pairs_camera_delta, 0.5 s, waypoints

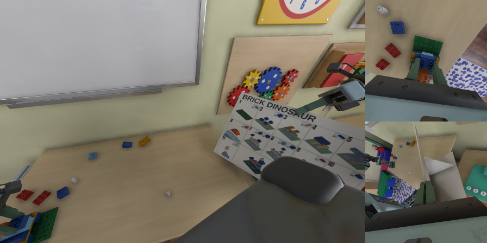R 400 -35 416, -72 46 52, 56 -6 83, 3. L -509 307 367, 1 76 65, 42 59 -69, 30. Base. Camera 563, 0 -76 -65

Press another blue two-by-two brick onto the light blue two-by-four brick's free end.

R: position x=+0 y=+0 z=+0 rotation rx=-0.2 ry=-0.1 rz=+0.2 grip=-3 | L: position x=+1 y=-13 z=-8 rotation rx=+0.0 ry=-0.8 rz=-0.6 grip=+13 | base forward=+0 left=+0 turn_left=+0.0
